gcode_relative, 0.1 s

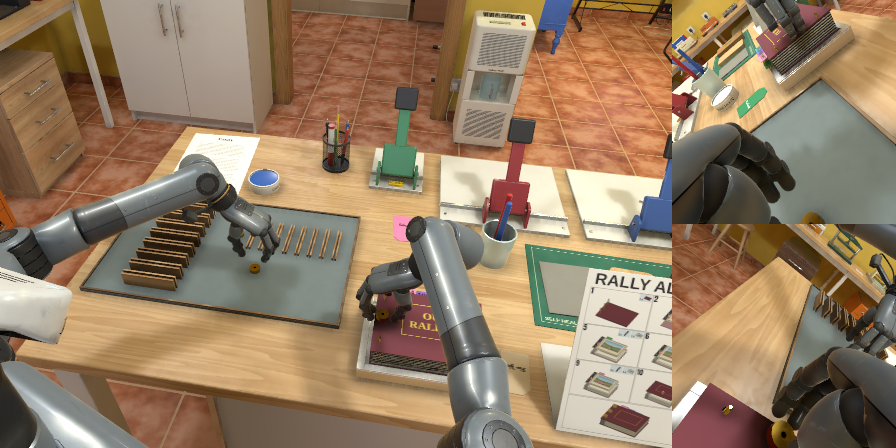R 616 -106 92, 0 0 -100, -27 96 0, 29, tips 17 24 123, 26 70 125, 6 70 124, -13 40 66. L 639 227 68, 0 2 -100, -41 91 2, 36, tips 16 -21 124, 26 -73 125, 6 -73 125, -13 -40 66. Base. Camera 12 -329 870, 66 37 -65, 50 -86 3

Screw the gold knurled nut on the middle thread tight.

T1 G91 G1 X0.3 Y-0.5 Z0.3 A0.3 B0.1 C11.2 S20.3
T1 M100 (thumb) 0.0 1.5 0.0
T1 M100 (index) 0.0 -1.7 0.0
T1 M100 (middle) 0.0 -1.5 0.0
T2 G91 G1 X0.0 Y0.0 Z0.0 A0.0 B0.0 C0.0 S35.8
